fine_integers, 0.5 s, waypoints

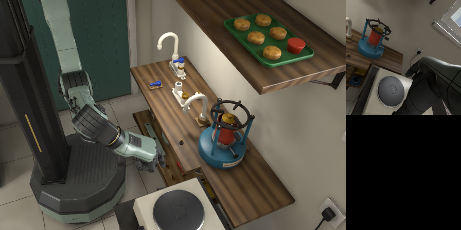R 393 -596 1078, 0 0 -100, 100 0 0, 83, tips 20 -13 148, 20 125 148, 8 53 92, -14 48 81. Base. Camera 396 -1163 1899, 10 68 -72, 99 -9 5
39289,-59602,107757,-22218,-22209,0,8262,1951,-1294,14751,1951,12489,14809,753,5267,9169,-1357,4799,8123,0,0,0

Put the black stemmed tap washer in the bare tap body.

40629,-57197,105953,-22807,-21681,-116,6628,1953,-260,14862,1947,10791,14958,753,5267,8969,-1346,4780,8030,16,0,3
